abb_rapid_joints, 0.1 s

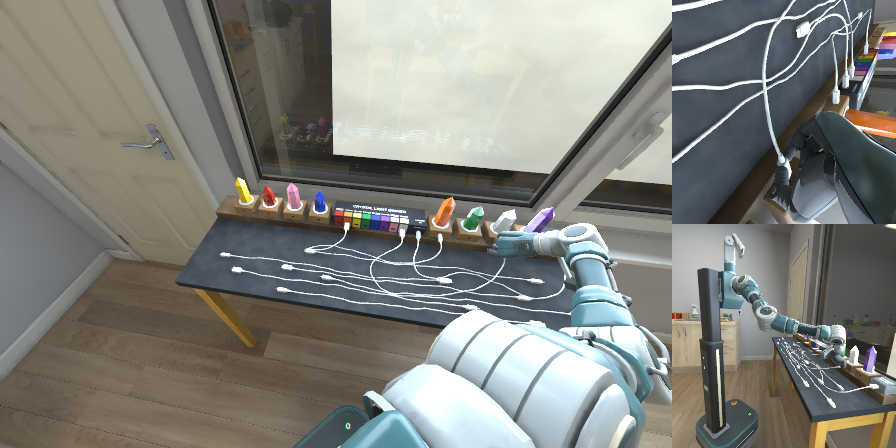R joints -32 48 59 53 92 -69 -145, 191 -754 49, 36 -55 -75, 61 75 -26, 1, tips 19 35 106, 18 57 108, 7 45 63, -10 42 56, -22 42 51. Torso joints 773. Base. Head -35 48. Camera 114 -52 693, 55 -38 -75, -57 -82 0
MoveAbsJ [-32.4,48.3,59.2,52.9,91.9,-69.1,-144.6], vmax, fine, tool0;
g_MoveTo 1.3;
Set_thumb [19.2,35.1,106.5];
Set_index [18.3,57.4,108.4];
Set_middle [6.5,45.5,62.5];
Set_ring [-9.9,42.3,55.9];
Set_little [-22.0,42.2,50.6];
Set_torso [772.9];
Set_base [0.0,0.0,0.0];
Set_head [-34.9,48.0];

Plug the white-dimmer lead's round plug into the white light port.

MoveAbsJ [-31.6,48.9,58.7,51.9,91.9,-69.1,-144.8], vmax, fine, tool0;
g_MoveTo 0.0;
Set_thumb [21.0,57.0,91.3];
Set_index [23.3,35.8,92.4];
Set_middle [6.6,45.5,62.4];
Set_ring [-10.4,41.8,56.7];
Set_little [-21.6,42.2,50.4];
Set_base [0.1,-0.1,0.0];
